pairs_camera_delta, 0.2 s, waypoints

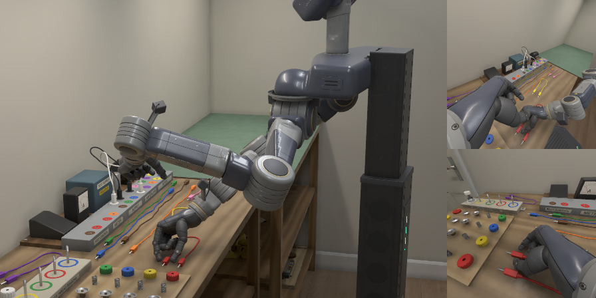R -144 272 1702, -14 89 -43, -98 -5 21, 11, tips 16 29 125, 15 65 126, 7 44 74, -10 40 66, -21 39 59. L -161 58 1622, 49 56 66, 72 16 -67, 13, tips 15 -27 125, 15 -67 125, 6 -43 74, -10 -40 66, -21 -39 59. Base. Camera 681, 0 -97 -24

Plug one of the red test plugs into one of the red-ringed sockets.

R: position x=+0 y=+2 z=+0 rotation rx=+0.2 ry=+0.0 rz=+0.0 grip=-6 thumb thumb_x=-1 thumb_y=+5 thumb_z=+0 index index_x=+0 index_y=-6 index_z=+0 middle middle_x=+0 middle_y=-1 middle_z=+0 ring ring_x=+0 ring_y=+0 ring_z=+0 little little_x=+0 little_y=+0 little_z=+0 | L: position x=-1 y=+1 z=+0 rotation rx=+0.1 ry=+0.0 rz=+0.0 grip=-1 thumb thumb_x=+1 thumb_y=+0 thumb_z=+0 index index_x=+0 index_y=+0 index_z=+0 middle middle_x=+0 middle_y=+0 middle_z=-1 ring ring_x=+0 ring_y=+0 ring_z=-1 little little_x=+0 little_y=+0 little_z=+0 | base forward=+0 left=+0 turn_left=+0.0
